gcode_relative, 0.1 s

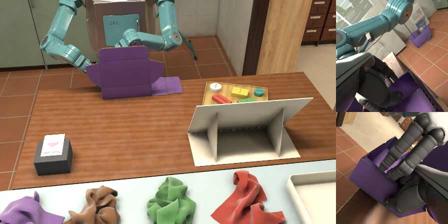R 544 -115 879, -1 4 -100, 2 100 4, 5, tips 16 39 123, 21 59 125, 4 60 126. L 494 -91 929, 0 -17 -98, -1 98 -17, 23, tips 15 -27 124, 21 -66 126, 4 -65 125. Base. Camera 1976 26 1866, -77 10 -63, 13 99 0

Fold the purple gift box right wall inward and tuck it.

T1 G91 G1 X0.0 Y0.0 Z0.0 A0.0 B0.0 C0.0 S0.6
T2 G91 G1 X-0.2 Y0.5 Z-3.3 A0.0 B0.0 C0.0 S24.1
